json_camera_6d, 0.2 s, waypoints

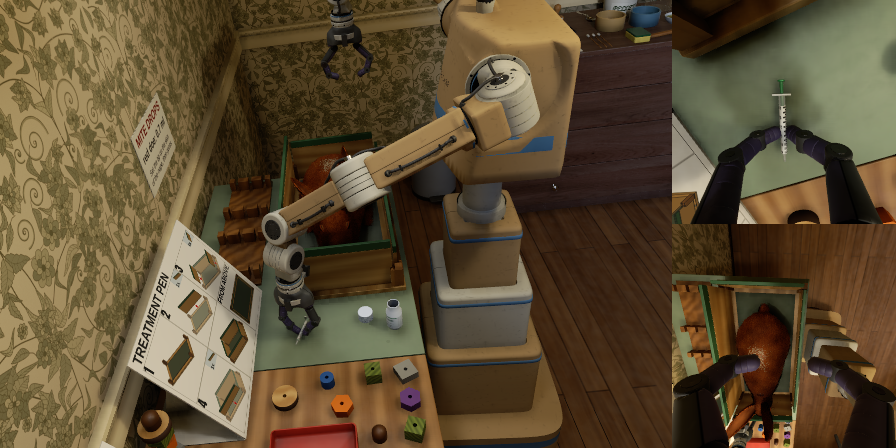R 35 -405 1496, 12 78 61, 99 -11 -5, 49, tips 0 -33 131, 0 33 132. L -81 251 1282, 12 78 61, 95 9 -30, 4, tips 0 10 146, 0 -10 146. Base. Camera 984, -12 -78 -61
{"right": {"position": [0.035, -0.405, 1.496], "rotation": [-0.026, -0.614, 0.789, 0.992, -0.110, -0.053], "gripper": 0.049, "thumb": [0.000, -0.033, 0.131], "index": [0.000, 0.033, 0.132]}, "left": {"position": [-0.081, 0.251, 1.282], "rotation": [0.291, -0.616, 0.732, 0.949, 0.089, -0.303], "gripper": 0.004, "thumb": [0.000, 0.010, 0.146], "index": [0.000, -0.010, 0.146]}, "base": [0.000, 0.000, 0.000]}

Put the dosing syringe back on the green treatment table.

{"right": {"position": [0.035, -0.405, 1.496], "rotation": [-0.026, -0.614, 0.789, 0.992, -0.110, -0.053], "gripper": 0.050, "thumb": [0.000, -0.034, 0.131], "index": [0.000, 0.033, 0.132]}, "left": {"position": [-0.081, 0.251, 1.283], "rotation": [0.291, -0.616, 0.732, 0.949, 0.089, -0.303], "gripper": 0.010, "thumb": [0.000, 0.014, 0.146], "index": [0.000, -0.015, 0.146]}, "base": [0.000, 0.000, 0.000]}
